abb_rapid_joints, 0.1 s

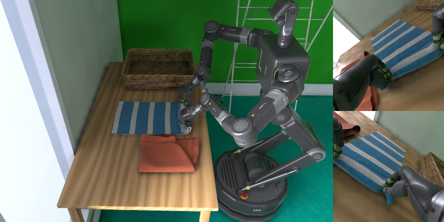R joints 93 34 -120 111 31 -55 106, 482 -84 45, 3 14 -99, 100 5 4, 0, tips 15 37 126, 23 53 126, 4 51 126, -13 47 121, -27 49 110. L joints 66 42 -87 113 29 -66 81, 478 101 44, 2 -14 -99, -100 5 -3, 1, tips 12 -37 124, 17 -53 125, 3 -52 126, -12 -47 122, -28 -49 110. Torso joints 271. Base. Camera 563 1306 1080, 2 -78 -62, -100 -2 0
T_ROB_R: MoveAbsJ [92.6,33.8,-119.7,111.2,31.2,-55.4,105.6], vmax, fine, tool0;
T_ROB_R: g_MoveTo 0.0;
T_ROB_R: Set_thumb [14.7,37.5,125.8];
T_ROB_R: Set_index [22.6,52.7,126.4];
T_ROB_R: Set_middle [4.2,51.0,125.9];
T_ROB_R: Set_ring [-12.8,46.9,121.4];
T_ROB_R: Set_little [-27.4,49.4,109.6];
T_ROB_L: MoveAbsJ [66.3,41.9,-87.0,112.6,29.2,-65.8,81.4], vmax, fine, tool0;
T_ROB_L: g_MoveTo 0.6;
T_ROB_L: Set_thumb [12.1,-36.9,124.1];
T_ROB_L: Set_index [16.9,-53.0,124.8];
T_ROB_L: Set_middle [3.3,-52.2,125.8];
T_ROB_L: Set_ring [-12.1,-47.0,121.8];
T_ROB_L: Set_little [-27.8,-48.8,109.6];
Set_torso [271.2];
Set_base [0.0,0.0,0.0];

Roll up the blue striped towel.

T_ROB_R: MoveAbsJ [96.7,31.9,-120.1,106.4,46.9,-51.0,96.2], vmax, fine, tool0;
T_ROB_R: Set_thumb [19.6,75.5,107.8];
T_ROB_R: Set_index [19.3,31.1,116.8];
T_ROB_R: Set_middle [4.7,41.5,120.9];
T_ROB_R: Set_ring [-12.6,47.2,121.7];
T_ROB_R: Set_little [-27.5,49.4,109.6];
T_ROB_L: MoveAbsJ [70.0,40.4,-86.1,108.1,41.4,-66.3,75.1], vmax, fine, tool0;
T_ROB_L: g_MoveTo 0.2;
T_ROB_L: Set_thumb [19.4,-69.5,108.0];
T_ROB_L: Set_index [20.0,-35.9,117.2];
T_ROB_L: Set_middle [4.6,-41.7,120.4];
T_ROB_L: Set_ring [-12.1,-46.8,121.7];
Set_base [0.1,-0.2,0.0];
